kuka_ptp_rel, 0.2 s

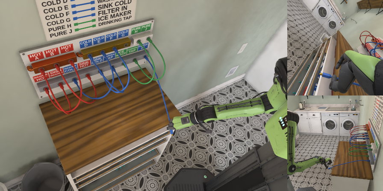R joints -31 15 103 -27 -9, 319 -262 871, 17 -29 -94, 96 28 9, 12, tips 18 28 106, 18 66 108, 7 44 74, -10 40 66. Torso joints 920. Base. Camera 626 296 1904, -11 -59 -80, -99 1 13

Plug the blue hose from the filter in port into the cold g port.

PTP_REL {A1 1.46, A2 0.34, A3 -4.93, A4 4.74, A5 0.13}
GRIP(12.0)
